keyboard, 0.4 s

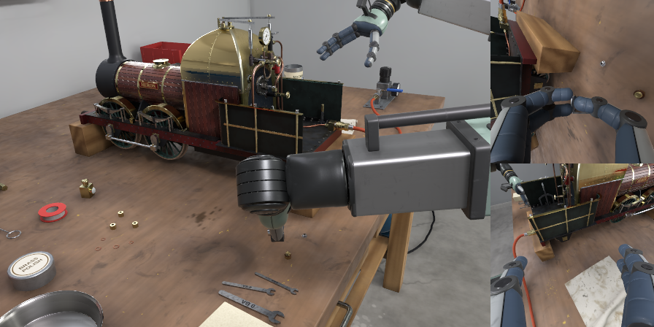R 244 231 1073, -64 59 -48, -61 -2 79, 126, tips 0 -75 146, 12 74 147, -12 74 147. L 41 395 635, 13 61 78, 0 79 -62, 1, tips 0 11 129, 12 -7 130, -12 -7 130. Camera 463, -2 44 90, 100 4 0

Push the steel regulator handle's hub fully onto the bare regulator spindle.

L> a21 r2 w18 i8 q17 l14 x1
